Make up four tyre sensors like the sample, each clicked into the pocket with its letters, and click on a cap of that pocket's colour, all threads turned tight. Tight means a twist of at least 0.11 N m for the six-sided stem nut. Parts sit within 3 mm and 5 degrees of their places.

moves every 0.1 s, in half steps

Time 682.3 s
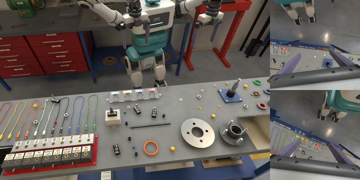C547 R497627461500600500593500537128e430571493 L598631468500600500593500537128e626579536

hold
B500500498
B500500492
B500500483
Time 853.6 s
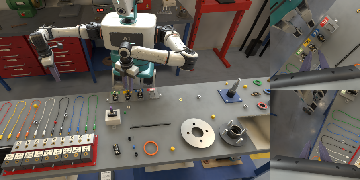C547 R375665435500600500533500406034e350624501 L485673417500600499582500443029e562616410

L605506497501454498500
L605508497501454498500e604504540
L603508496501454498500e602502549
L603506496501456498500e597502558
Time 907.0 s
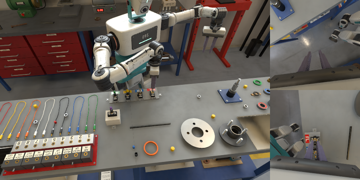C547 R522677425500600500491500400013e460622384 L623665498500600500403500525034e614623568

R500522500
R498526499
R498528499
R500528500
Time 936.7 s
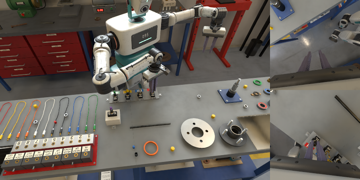C547 R522686425500600500415500447013e459628384 L623665498500600500403500525034e614622569

R500500500499604502500
R500500500500606500500
R500500500500606500500
R500500500500604500500
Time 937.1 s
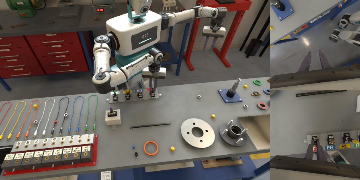C547 R522686425500600500403500524013e460627384 L623665498500600500403500525034e614623569

R500500500500604500500
R500500500500604500500e500496500
R500500500500604500500
R500500500500604500500
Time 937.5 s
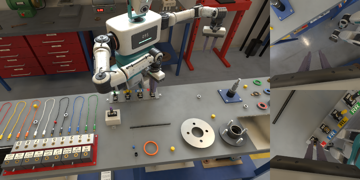C547 R522686425500600500449500586013e460626384 L623665498500600500403500525034e614622569

R500500500500604500500
R500500500500604500500e498494499
R500500500500604500500
R501500498500606500500
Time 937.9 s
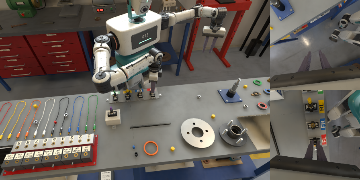C547 R522687425500600500525500597013e460626384 L623665498500600500403500525034e614622569

R501500498500606500500
R500500500500604500500e498492499
R500500500500604500500
R500500500500604500500
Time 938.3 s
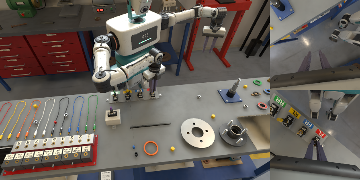C547 R522687425500600500587500550013e460625384 L623665498500600500403500525034e614623568

R501500498500604500500
R501500498500606500500
R500500500500606500500
R500500500500598500500
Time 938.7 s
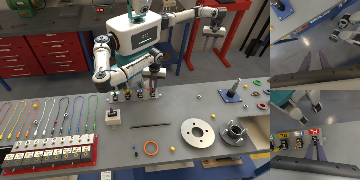C547 R522687425500600500597500474013e460625384 L623665498500600500403500525034e614623568

R500500500500562500500
R500500500500524500500
hold
hold
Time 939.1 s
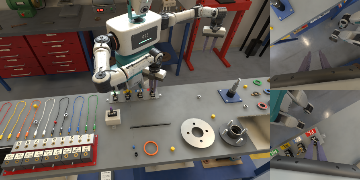C547 R522687425500600500586500449014e460625384 L623665498500600500403500525034e614623568

R500500500500502500511
hold
hold
hold
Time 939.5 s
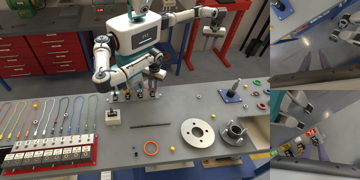C547 R522687425500600500586500449025e460625384 L623665498500600500403500525034e614623568

R500496497498500499503
R498476496498494499500
R496456492500484500503
R493450471500472500500
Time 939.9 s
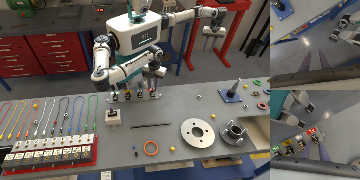C547 R522680423500600500590500456031e459623384 L623665498500600500403500525034e614623568

R487458446500462500500e461478497
R481478428502458501500
R477496417502456501500
R477506414500456500500
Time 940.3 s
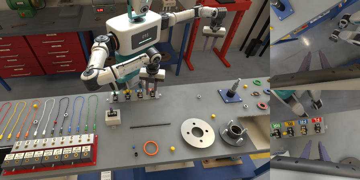C547 R518676409500600501598500482031e448621383 L623665498500600500403500525034e614622569

R477508414497456500500
R478508413497454500500
R478506413500454500500
R477506414500456500500
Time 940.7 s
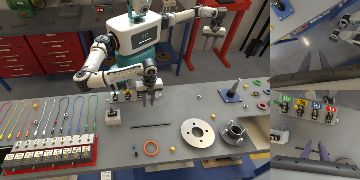C547 R513677390500600501599500517031e439624384 L623665498500600500403500525034e614622569

R477508414497456500500
R475508413497456500500
R476506412497456500500e486498502
R478506413498456499500e493496499
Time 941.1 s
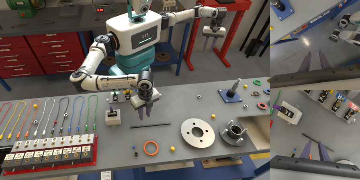C547 R507679368500600501586500551031e435624385 L623665498500600500403500525034e614622569

R478506413498454499500e501498498
R477508414497454500500e507500498
R478506416497456500500e510498498
R479506414497456500500e519498495
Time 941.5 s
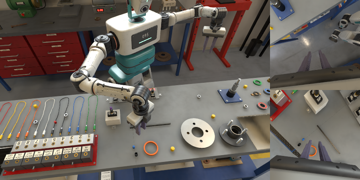C547 R502681352500600501567499574031e435624385 L623665498500600500403500525034e614622569

R478506413497456500500e524498496
R479510414498456499500e531496497 Le498500499
R481516418498456499500
R486530437497464500500
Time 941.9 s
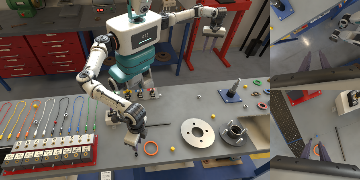C547 R497684331500600501536499593031e442624384 L623665498500600500403500525034e614622569

R491542460497474500500
R496534479497484500500
R501518493
hold
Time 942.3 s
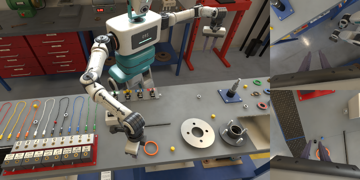C547 R496690328500600501527499596031e446626383 L623665498500600500403500525034e614622569

hold
hold
R500516500
R499530502
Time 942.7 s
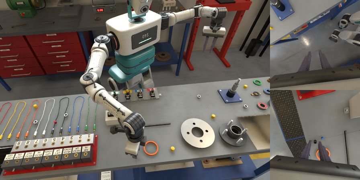C547 R496692328500600500527500596031e445627383 L623665498500600500403500525034e614622569

R499530502
R500520500
R503510500
hold
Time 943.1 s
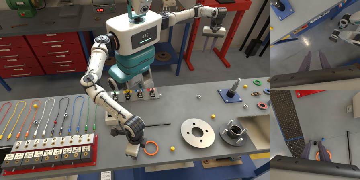C547 R496696328500600500527500596031e445629384 L623665498500600500403500525034e614622569

R500500500
R499500502500500500470
hold
R500500500
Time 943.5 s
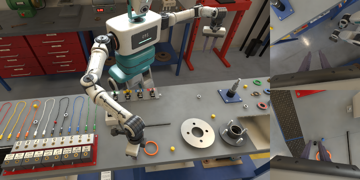C547 R496696328500600500527500596031e445629384 L623665498500600500403500525034e614622569

hold
hold
R500500500
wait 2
R500476503500486500500
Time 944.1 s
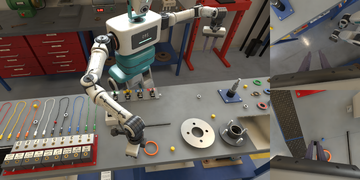C547 R496696328500600500527500596013e445629384 L623665498500600500403500525034e614622569

R501450508500468500500
R501442527500450500500
R504450547500438500500
R504466562500432500500e458484505 Le499500502
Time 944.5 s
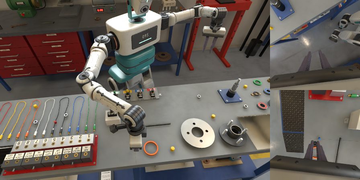C547 R496685334500600499492501600013e440625384 L623665498500600500403500525034e614622569

R503482572502430501500e459488506
R504490575502430501500
R504490575503430500500
R504490578503430500500
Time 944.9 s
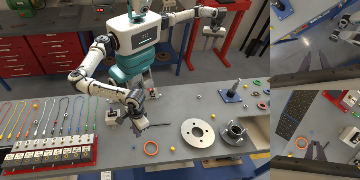C547 R497682349500600499442501581013e431624385 L623665498500600500403500525034e614622569

R505492576503430500500
R505492576502430501500
R505490576502430501500
R505490576502430501500e489492504
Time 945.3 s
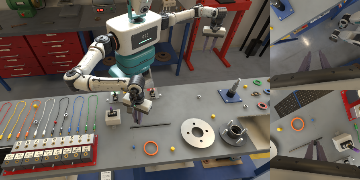C547 R498680364500600499411501546013e427624387 L623665498500600500403500525034e614622569

R505490576502430501500
R505490573503430500500
R505490573503430500500
R505490576502430501500
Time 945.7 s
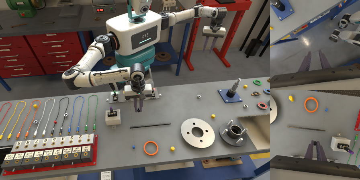C547 R500677383500600499401500487013e426623387 L623665498500600500403500525034e614622569

R505490576502430501500
R504490575502432501500e513490497
R505490576503432500500
R507490575503430500500
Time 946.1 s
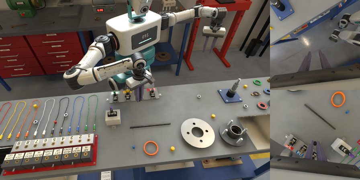C547 R501675400500600499422500438013e428622386 L623665498500600500403500525034e614622569

R505490573502430501500
R505490576500430500500
R505492573501432498500
R504504562503440500500
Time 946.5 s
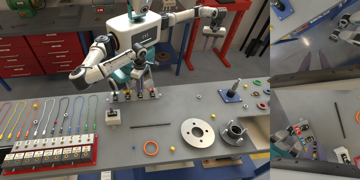C547 R502673414500600499459499409013e436621385 L623665498500600500403500525034e614622569

R504514547502452501500
R503516525502472501500
R501510508500490500500
R500504500501498498500
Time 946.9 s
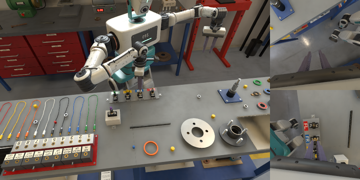C547 R503675423500600500488500401013e440623384 L623665498500600500403500525034e614622569

hold
hold
hold
R500506500
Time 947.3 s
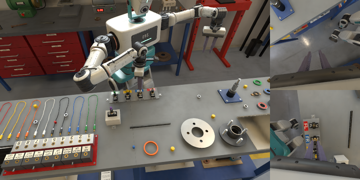C547 R503676423500600500488500401013e440623384 L623665498500600500403500525034e614622569

R500510500e502500501
R498516499e494500501
R498522499
R499526502
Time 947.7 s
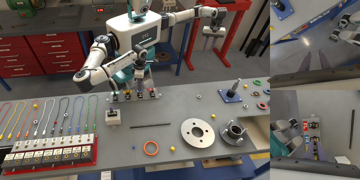C547 R502680423500600500488500401013e439624384 L623665498500600500403500525034e614622569

R499528502
R500528500
R500526500
R500516500
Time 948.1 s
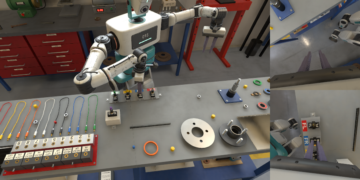C547 R502685423500600500488500401013e438627384 L623665498500600500403500525034e614622569

hold
hold
R500504500500544500500
R500504500500590500500
